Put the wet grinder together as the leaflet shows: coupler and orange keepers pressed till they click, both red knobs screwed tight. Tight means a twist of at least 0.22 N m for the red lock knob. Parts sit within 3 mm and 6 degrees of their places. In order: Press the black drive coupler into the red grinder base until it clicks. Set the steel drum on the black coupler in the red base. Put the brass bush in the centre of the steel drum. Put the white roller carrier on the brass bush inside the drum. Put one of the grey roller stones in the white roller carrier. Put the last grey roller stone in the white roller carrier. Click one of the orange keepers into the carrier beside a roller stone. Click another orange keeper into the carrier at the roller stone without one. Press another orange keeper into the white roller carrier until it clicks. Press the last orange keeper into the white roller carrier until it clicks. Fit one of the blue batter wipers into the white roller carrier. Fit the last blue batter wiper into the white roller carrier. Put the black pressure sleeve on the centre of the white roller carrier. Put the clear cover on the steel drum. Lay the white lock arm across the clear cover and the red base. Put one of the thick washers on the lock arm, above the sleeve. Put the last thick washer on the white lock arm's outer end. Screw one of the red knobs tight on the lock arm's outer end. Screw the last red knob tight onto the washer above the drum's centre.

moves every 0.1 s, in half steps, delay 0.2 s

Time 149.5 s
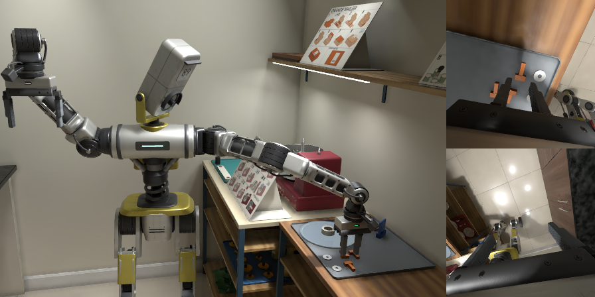C516 R376558508500600500401500490110e346534566 L607676549500600500402500479037e542593553

L500526500
L500516500
L500508500
L500504500
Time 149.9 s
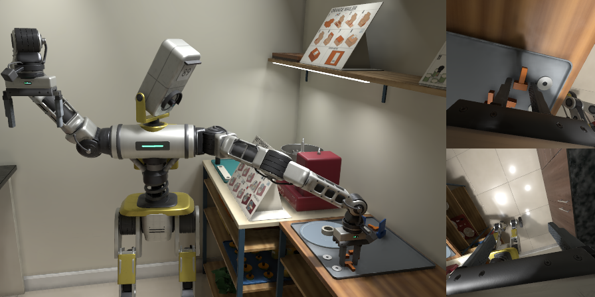C516 R376558508500600500401500490110e346534566 L607684549500600500402500479037e543597554

hold
hold
L500500500
L500498500
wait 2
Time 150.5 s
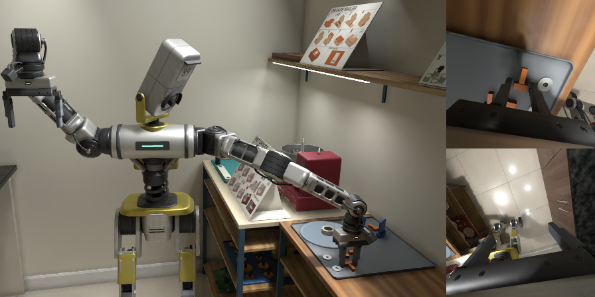C516 R376558508500600500401500490110e346534566 L608684549500600500402500479037e543597554

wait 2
L500498500500500500497
hold
L500500500500500500497
hold
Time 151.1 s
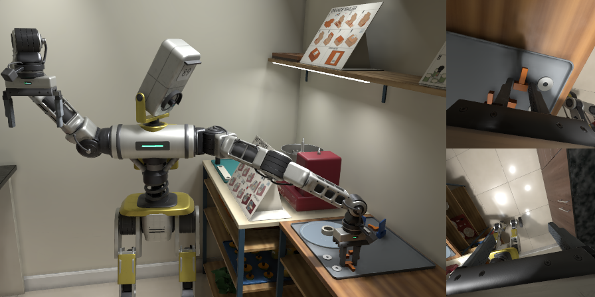C516 R376558508500600500401500490110e346534566 L608683549500600500402500479034e543597554

L500500500500500500497
hold
L500500500500500500497
hold
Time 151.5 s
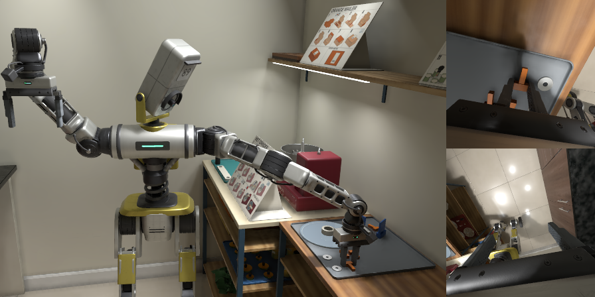C516 R376558508500600500401500490110e346534566 L608683549500600500402500479028e543597554

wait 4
L501500502
hold
hold
hold
L499482503
L499460507
L496438520500502500500
